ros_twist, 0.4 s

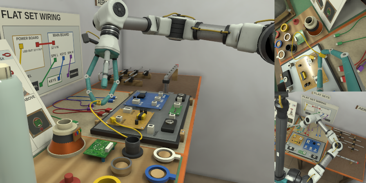R 633 122 826, -4 48 -88, 50 -75 -43, 94, tips 0 -138 177, 10 4 201, -10 5 201. Base. Camera 321 669 1042, 32 -90 -29, -94 -33 1

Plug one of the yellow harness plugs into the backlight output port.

twist: {linear: {x: -0.075, y: 0.008, z: 0.012}, angular: {x: 0.46, y: 0.37, z: -0.50}}
gripper: {position: 0.091}
thumb: {thumb_x: 0.000, thumb_y: 0.000, thumb_z: 0.000}
index: {index_x: 0.000, index_y: 0.000, index_z: 0.000}
middle: {middle_x: 0.000, middle_y: 0.000, middle_z: 0.000}
cmd_vel: {linear: {x: 0.000, y: 0.000}, angular: {z: 0.000}}
